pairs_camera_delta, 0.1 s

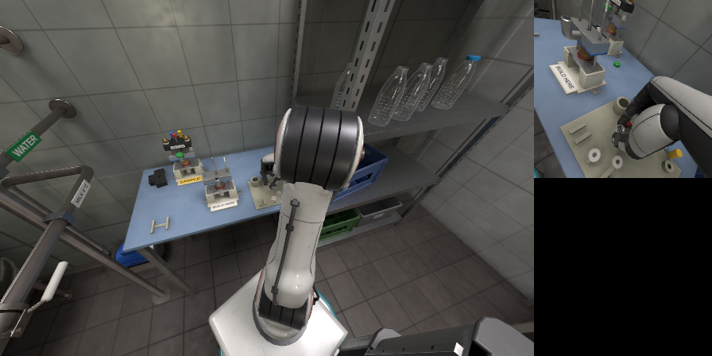R 10 27 833, -14 80 58, -74 -48 48, 3, tips 21 49 176, 22 84 178, 9 62 92, -14 59 81, -31 59 73. Base. Camera 1461, 0 -71 -70

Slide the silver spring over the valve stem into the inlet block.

position x=-7 y=-30 z=-30 rotation rx=-0.1 ry=+0.0 rz=+0.0 grip=-3 thumb thumb_x=+1 thumb_y=+10 thumb_z=-3 index index_x=+2 index_y=-10 index_z=-3 middle middle_x=+0 middle_y=+1 middle_z=-2 ring ring_x=-1 ring_y=+2 ring_z=-1 little little_x=+0 little_y=+1 little_z=-1 | base forward=+0 left=+0 turn_left=+0.0
